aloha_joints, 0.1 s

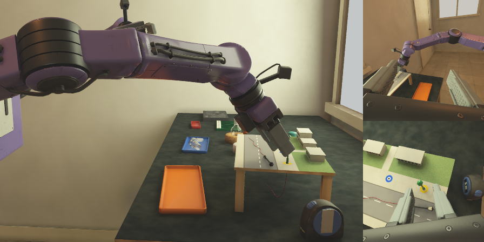R joints 110 13 63 55 85 59 14, 753 -79 140, 59 14 -80, 24 -97 0, 36. L joints 119 94 87 112 8 -71 125, 427 262 381, 26 -96 -7, -93 -23 -29, 94. Torso joints 629. Camera 503 -851 340, 5 98 -19, 100 -5 1
[2.082, 1.638, 1.526, 1.951, 0.133, -1.246, 2.184, 1.00, 1.912, 0.229, 1.108, 0.969, 1.479, 1.027, 0.248, 0.38, 0.629]

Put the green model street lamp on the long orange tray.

[2.082, 1.638, 1.526, 1.951, 0.134, -1.247, 2.184, 1.00, 1.880, 0.203, 1.112, 0.916, 1.483, 1.014, 0.231, 0.38, 0.629]
